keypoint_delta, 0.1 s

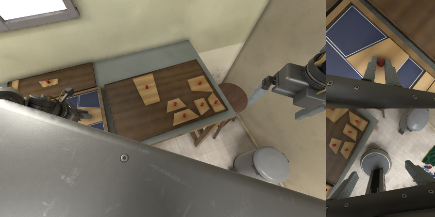R 295 341 179, 0 100 0, 93 0 -37, 110. L -360 627 291, 27 91 31, 75 0 -66, 20. Base. Camera 668, 0 89 46, 100 0 0

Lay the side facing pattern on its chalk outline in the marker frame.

R500500500 L500500500505500496496500504 B500500500
